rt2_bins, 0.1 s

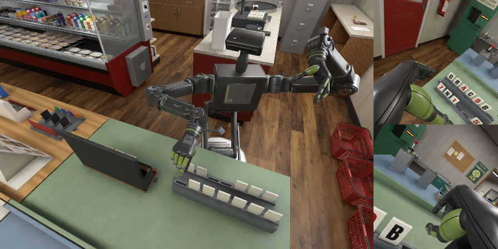R 610 -315 185, 49 -20 -85, 78 -34 53, 12, tips 16 28 124, 15 66 125, 6 43 74, -10 41 66, -22 39 59. L 377 145 399, 41 -73 -55, -83 -55 10, 96, tips 15 12 123, 21 -106 124, 4 -106 125, -13 -107 122, -28 -104 102. Base. Camera 959 -305 787, -70 0 -71, -1 100 0

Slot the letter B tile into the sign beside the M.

0 131 136 124 128 128 128 224 128 128 128 128 128 128 128 128 128 128 128 128 128 128 128 128 128 128 128 128 128 0 128 128 128 128 128 128 128 128 128 128 128 128 128 128 128 128 128 128
